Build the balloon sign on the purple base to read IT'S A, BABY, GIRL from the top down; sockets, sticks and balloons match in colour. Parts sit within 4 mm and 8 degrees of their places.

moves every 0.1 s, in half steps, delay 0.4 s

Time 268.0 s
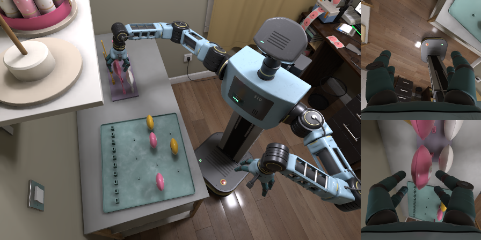C558 R424721468476597493592525529056t519464631i519536631m481536631r481463631e507685500 L580708316500600500430500571112t519566631i519434631m481434631r481566631e649680295

R553522375500500498500
R555524375500502498500
R555522375
R558524376
R558524378500500498500
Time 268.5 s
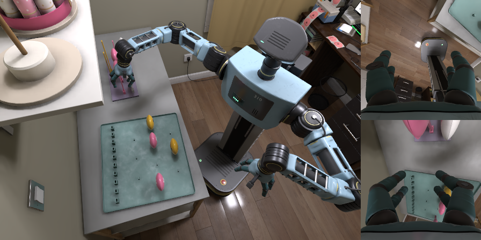C558 R433725443476597494593525528056t519464631i519536631m481537631r481463631e503683497 L580708316500600500430500571112t519566631i519434631m481434631r481566631e649680295

R560526378
R558526378498502499500e453462419
R560526378e455462412
R559524380498502500500e458464399
R560524380e463476394
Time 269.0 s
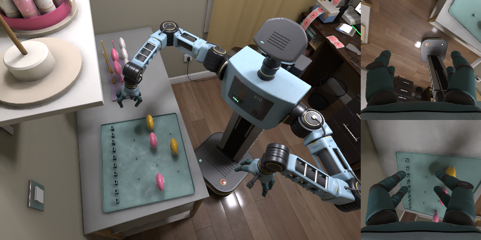C558 R445730415477597495593524527056t519464631i519536631m481537631r481463631e494678488 L580708316500600500430500571112t519566631i519434631m481434631r481566631e649680295

R560526380
R562526379498502500500
R562526379
R563526381498502500500
R565526381
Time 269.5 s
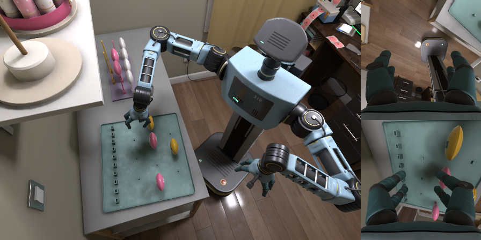C558 R457737388477597496594524525056t519464631i519536631m481537631r481463631e484670468 L580708316500600500430500571112t519566631i519434631m481434631r481566631e649680295

R565526383496502501500e513508373
R565526383e523508379
R564524387496502501500
R563524391
R559522399497502503500
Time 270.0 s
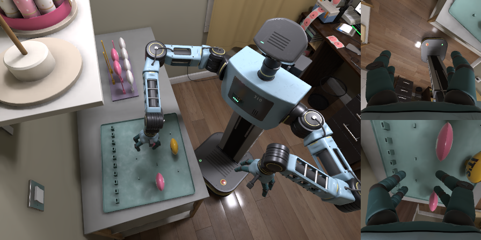C558 R470743362476597496594524524056t519464631i519536631m481537631r481463631e481670441 L581708316500600500430500571112t519566631i519434631m481434631r481566631e649680295

R552520413
R544516429
R529510451
R517506471
hold
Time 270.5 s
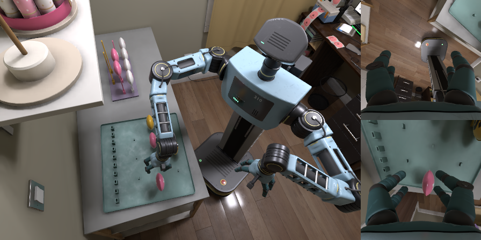C558 R484749337475597496594525522056t519464631i519536631m481537631r481463631e488673415 L581708316500600500430500571112t519566631i519434631m481434631r481566631e649680295

R501500498498500500500
hold
hold
hold
R500498502
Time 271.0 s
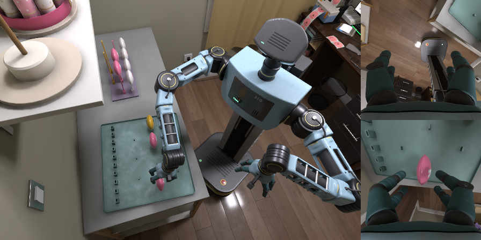C558 R489751328475597495594526522056t519464631i519536631m481537631r481463631e494676404 L581708316500600500430500571112t519566631i519434631m481434631r481566631e649680295

R500500502
R499508502
R499522502
R497542503
R494556501498502500500
R494560501
R494556501t500504500i500496500m500496500r500504500
R494544501i500494500m500495500r500506500
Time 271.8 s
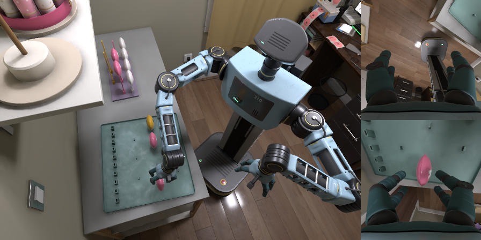C558 R489753328475597495594526522056t519464631i519536631m481537631r481463631e494677404 L581708316500600500430500571112t519566631i519434631m481434631r481566631e649680295

R497532503i500497500m500496500r500504500
R499518502t500503500i500495500m500495500r500505500
Rt500501500i500501500m500499500r500501500
Rr500499500
Rt500505500i500495500m500495500r500505500
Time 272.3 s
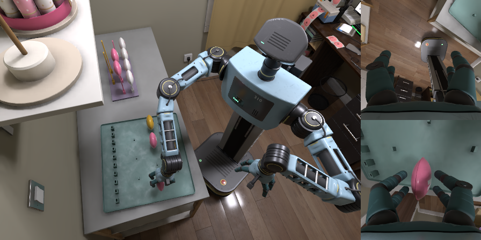C558 R487765328475597494594526521050t519467631i519533631m481534631r481467631e496684402 L581708316500600500430500571112t519566631i519434631m481434631r481566631e649680295

Ri500495500
Rm500495500
Rt500505500i500495500m500494500r500505500
Rt500505500i500495500m500494500r500505500
Rt500502500i500495500m500499500r500505500
Rt500502500i500495499m500495499r500505499
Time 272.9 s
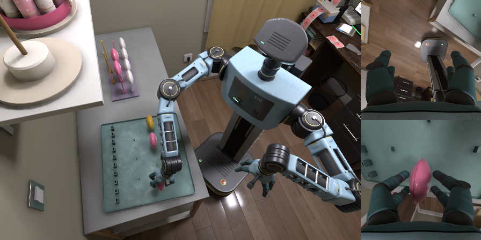C558 R487767328475597494594526521042t519471631i519529631m481529631r481471631e496685402 L581708316500600500430500571112t519566631i519434631m481434631r481566631e649680295

Rt500505498i500490497m500489496r500509497
Rt500508498i500486496m500484495r500513496
Rm500486496
hold
Rt500507498i500489497
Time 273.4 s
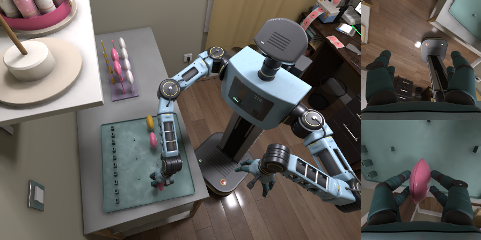C558 R487767328475597494594526521036t519474631i519526632m481526632r481475632e496685402 L581708316500600500430500571112t519566631i519434631m481434631r481566631e649680295

hold
hold
hold
hold
R497500505
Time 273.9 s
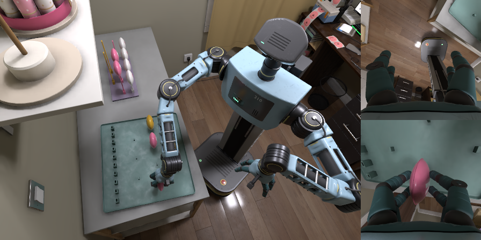C558 R487767328475597494594526521031t519477631i519523631m481523631r481477631e496685402 L581708316500600500430500571112t519566631i519434631m481434631r481566631e649680295

hold
hold
hold
R499486504
R499470504
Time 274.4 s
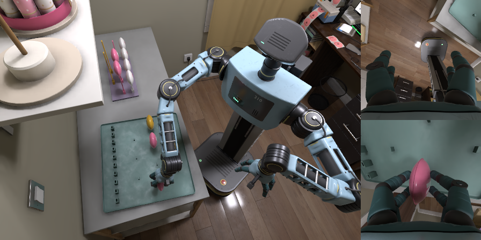C558 R487767328475597494594526521033t519476630i519525631m481524631r481476631e496685402 L581708316500600500430500571112t519566631i519434631m481434631r481566631e649680295

R497454503
R497444503
R515442509
R539440515
R569446522e496458507
R585452528
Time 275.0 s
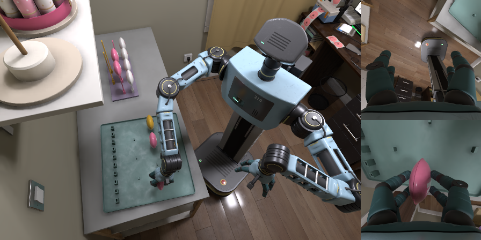C558 R487763328475597494594526521034t519475630i519525631m481525631r481476631e495683403 L581708316500600500430500571112t519566631i519434631m481434631r481566631e649680295

R577466526
R555480521
R530490513
hold
hold
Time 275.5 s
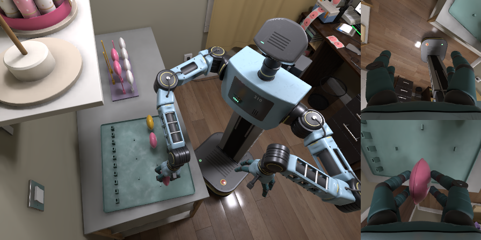C558 R496751331474596494594527521034t519475630i519525631m481525631r481476631e493674405 L581708316500600500430500571112t519566631i519434631m481434631r481566631e649680295

hold
hold
B498497500
B494487500
B488474500
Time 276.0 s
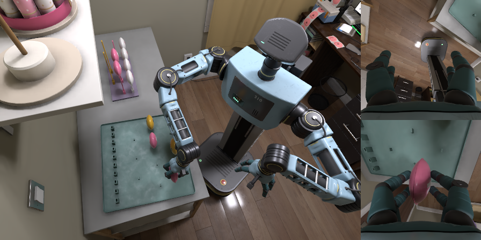C558 R503748333474596494594526521034t519475630i519525631m481525631r481476631e493672406 L581708316500600500430500571112t519566631i519434631m481434631r481566631e649680295

B482462500
B478453500
B475448499
B475447499
B476450500
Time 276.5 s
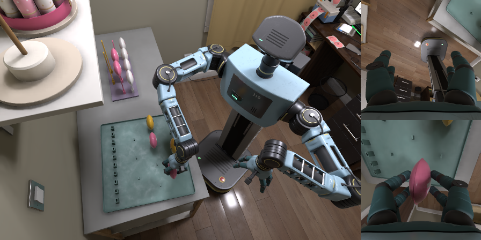C558 R501748340474596495594526521034t519475630i519525631m481525631r481476631e491672412 L579708322500600501430499571112t519566631i519434631m481434631r481566631e647680301

B480457500
B485468500
B491481500
hold
hold
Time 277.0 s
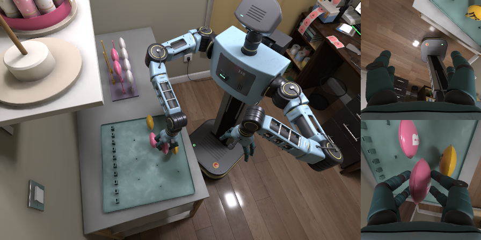C558 R491748370475597494594526521034t519475630i519525631m481525631r481476631e481672439 L568708353500600500430500571112t519566631i519434631m481434631r481566631e637680329

hold
hold
hold
hold
hold
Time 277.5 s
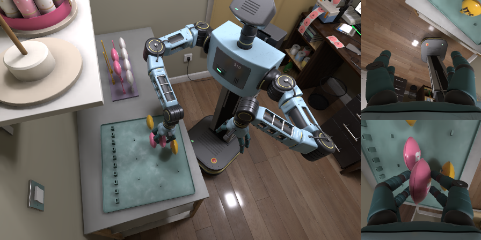C558 R488748376475597494594526521034t519475630i519525631m481525631r481476631e478672449 L565708359500600500430500571112t519566631i519434631m481434631r481566631e634680339

hold
R493490522
R483480548
R470470576501498498500
R460464595i500487496
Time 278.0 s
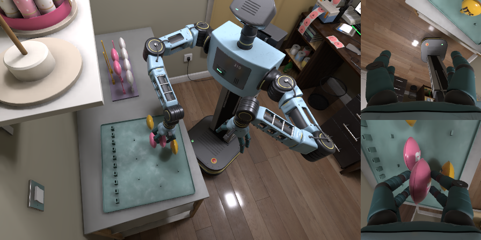C558 R488748377475597494594526520034t519475630i519525631m481525631r481476631e478672449 L565708359500600500430500571112t519566631i519434631m481434631r481566631e634680338

R453460607
R448458614
R445458617502498500500
R441458620
R441460620e491490636
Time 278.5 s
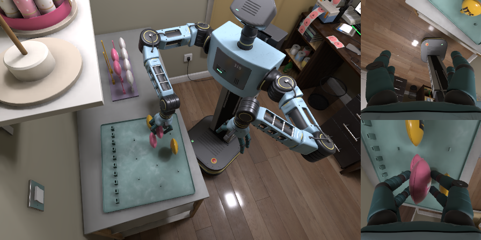C558 R483743390475597494594525521034t519475630i519525631m481525631r481476631e472669460 L565708359500600500430500571112t519566631i519434631m481434631r481566631e634680339

R442460622502498500500
R442462622
R442464622
R442466622
R441466620502498501500
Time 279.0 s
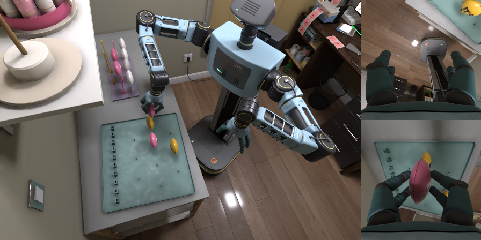C558 R471734415476597493594525523034t519475630i519525631m481525631r481476631e466665489 L565708359500600501430500571112t519566631i519434631m481434631r481566631e634680339

R442468622
R442468622
R442468624
R442468624502498500500
R442472624e563554561
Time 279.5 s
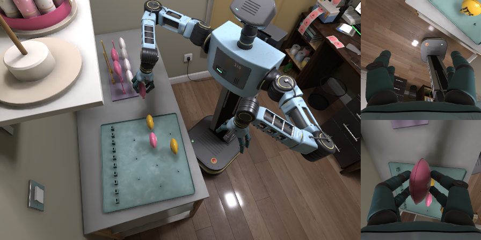C558 R458726442476597493594525524034t519475630i519525631m481525631r481476631e472671519 L565708359500600500430500571112t519566631i519434631m481434631r481566631e634680339

R442472624
R442474622
R441476624502498501500
R441480624
R438482623502498501500e529520515
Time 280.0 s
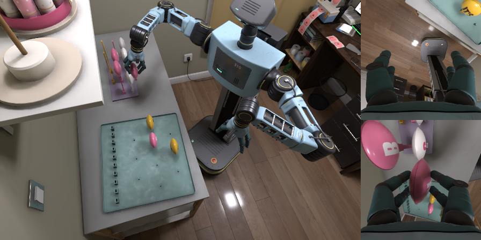C558 R445720468477597493594524525034t519475630i519525631m481525631r481476631e487682539 L565708359500600500430500571112t519566631i519434631m481434631r481566631e634680339

R436484623e519514510
R431486620e507510502
R429492619502498501500
R424494616
R421500613
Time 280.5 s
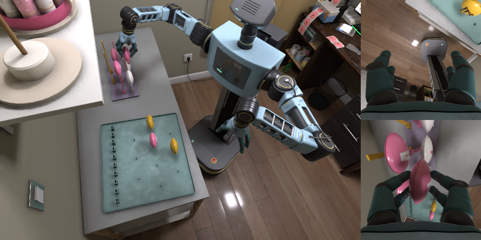C558 R432715495477597492593524527034t519475630i519525631m481525631r481476631e497690546 L565708359500600500430500571112t519566631i519434631m481434631r481566631e634680339

R418502609
R418508601501500504500
R421508594
R428510582
R439508569
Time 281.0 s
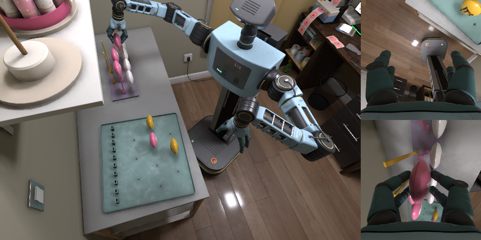C558 R415714520477597492593524528034t519475630i519525631m481525631r481476631e496689546 L565708359500600500430500571112t519566631i519434631m481434631r481566631e634680338

R456506548
R474500529
R489498515503500503500
hold
R500498502
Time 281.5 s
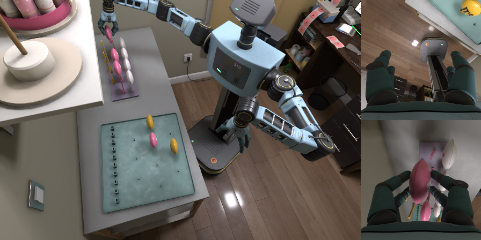C558 R399717539477597491593525528034t519475630i519525631m481525631r481476631e487681540 L565708359500600500430500571112t519566631i519434631m481434631r481566631e634680339

hold
hold
hold
hold
hold
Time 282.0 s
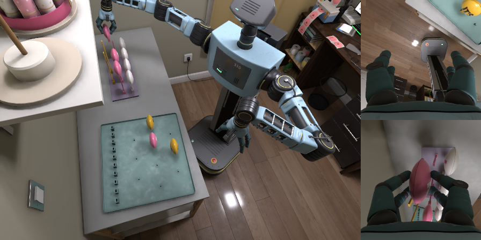C558 R396717542476597492592525528034t519475630i519525631m481525631r481476631e484679537 L565708359500600500430500571112t519566631i519434631m481434631r481566631e634680339

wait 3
R505498503
R508498506
R511498510
R511498510
R511498510
R511500510i501486496m501487496r501513496
R511500510
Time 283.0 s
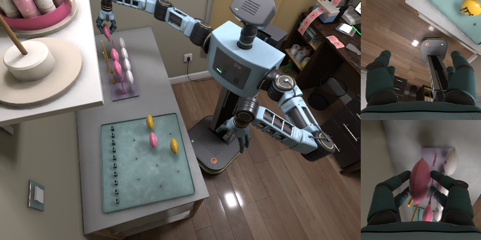C558 R396717542476597493592525528034t519475630i519525631m481525631r481476631e484679537 L565708359500600500430500571112t519566631i519434631m481434631r481566631e634680339

R513500509
R511500510
R511502510
R511504510
R508506506e504510501
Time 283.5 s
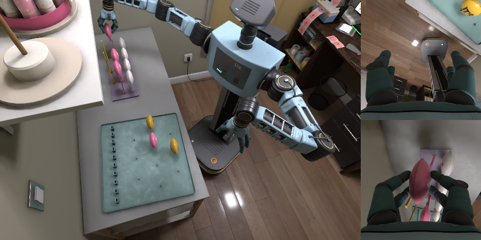C558 R398717545476597493592526528034t519475630i519525631m481525631r481476631e486680539 L565708359500600500430500571112t519566631i519434631m481434631r481566631e634680339

R507508504
R504510501
R504510501
R502510500i501486496m501487496r501513496
R502510501i501486496m501487496r501513496
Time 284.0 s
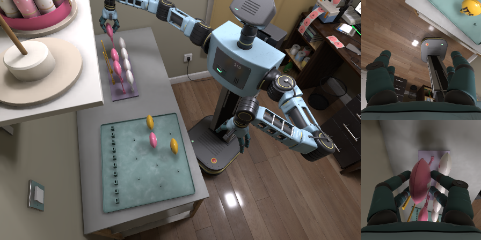C558 R400719546476597493592526528034t519475630i519525631m481525631r481476631e487681540 L565708359500600500430500571112t519566631i519434631m481434631r481566631e634680339

R502512501i501486496m501487496r501513496
R504512501i501486496m501487496r501513496
R504512499i501486496m501487496r501513496
R504510499i501486496m501487496r501513496
R504510499i501486496m501487496r501513496
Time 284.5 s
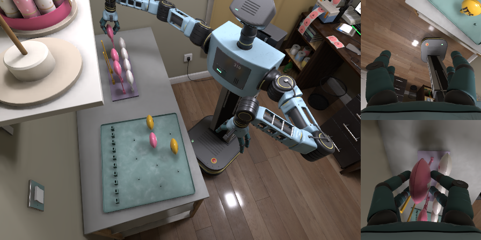C558 R400721547476597493592525528034t519475630i519525631m481525631r481476631e488682540 L565708359500600500430500571112t519566631i519434631m481434631r481566631e634680338

R502510500i501486496m501487496r501513496
R502510500t499506499i501489497m501489497r501510497
Rt500502499i500496499m500496499r500504499
Rt500499500i500501500m500501500r500499500
Rt500497500i500503500m500503500r500497500
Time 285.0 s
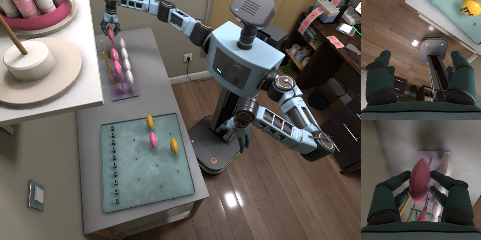C558 R400724547476597493592525528034t519475630i519525631m481525631r481476631e488683541 L565708359500600500430500571112t519566631i519434631m481434631r481566631e634680338

R504498499t500495500i500505500m500505500r500495500
Rt500493500i500507500m500507500r500493500
Ri500505500
hold
Ri500501500m500501500
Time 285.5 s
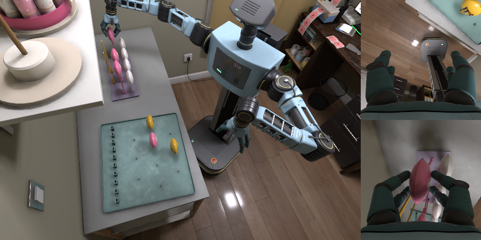C558 R400726547476597493592525528038t519473631i519528631m481527631r481473631e488683541 L565708359500600500430500571112t519566631i519434631m481434631r481566631e634680338

hold
hold
hold
hold
R506496499
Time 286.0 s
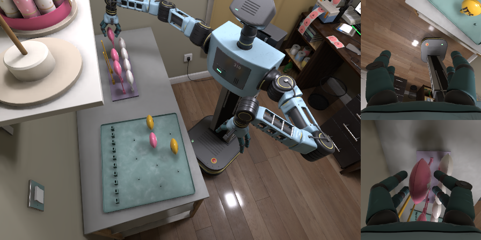C558 R400726546476597493592525528050t519467631i519533631m481533631r481467631e489683541 L565708359500600500430500571112t519566631i519434631m481434631r481566631e634680338

hold
hold
R504498499
hold
hold
R504490499t500497500i500504500m500504500r500496500
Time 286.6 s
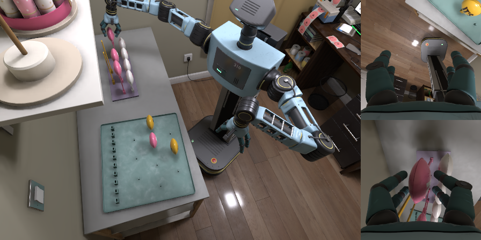C558 R400726546476597493592526529050t519467631i519533631m481533631r481467631e489683541 L565708359500600500430500571112t519566631i519434631m481434631r481566631e634680338

R504482499
R502474501
R504470499
R509466479
R519464452
R528464421500500498500
R534466399e510514506
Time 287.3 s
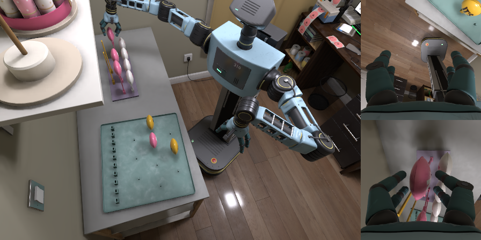C558 R400723546476597492592526528055t519464631i519536631m481536631r481464631e489683541 L565708359500600500430500571112t519566631i519434631m481434631r481566631e634680338

R540472381501502496500
R542478372
R543486369501502496500
R543490369
R543496368500502498500
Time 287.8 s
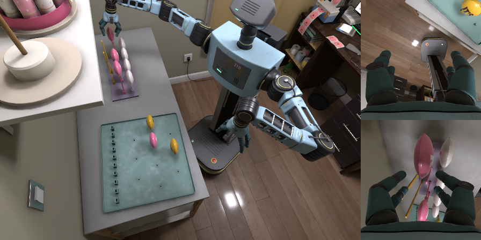C558 R404716534476597493593525528056t519464630i519536631m481536631r481464631e490684542 L565708359500600500430500571112t519566631i519434631m481434631r481566631e634680338

R543498368
R545502367502502500500
R547504368
R549510368500502500500
R550512370500502500500
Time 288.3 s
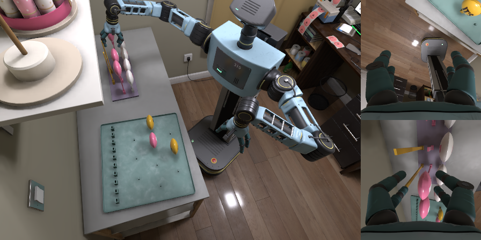C558 R412713506477597495593523527056t519464630i519536631m481536631r481464631e489683542 L565708359500600500430500571112t519566631i519434631m481434631r481566631e634680338

R555518373
R557522374500502500500
R562528379e463470443
R565532381498502500500e461468436
R568534386e464464433
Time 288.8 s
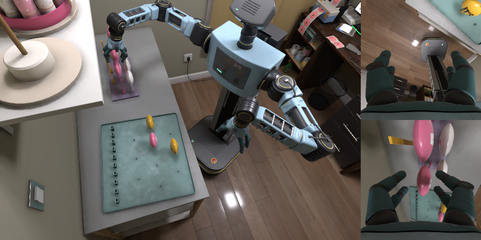C558 R421714477477597497594523525056t519464630i519536631m481536631r481464631e483678535 L565708359500600500430500571112t519566631i519434631m481434631r481566631e634680338

R571538387498502499500e464470424
R571540389498502499500
R571544389
R571546389498502500500
R572546391
